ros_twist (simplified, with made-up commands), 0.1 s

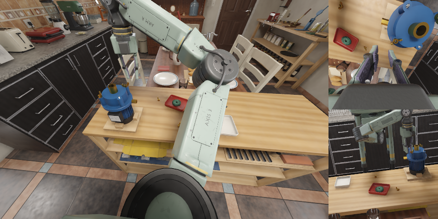R 675 191 242, -1 1 -100, -23 97 1, 26. Base. Head 5 47. Camera 235 7 490, 68 6 -73, 9 -100 0

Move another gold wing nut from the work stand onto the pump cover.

twist: {linear: {x: 0.117, y: -0.113, z: -0.207}, angular: {x: 0.01, y: 0.06, z: 0.26}}
gripper: {position: 0.026}
cmd_vel: {linear: {x: 0.000, y: 0.000}, angular: {z: 0.00}}
head: {pan: 0.00, tilt: 0.00}
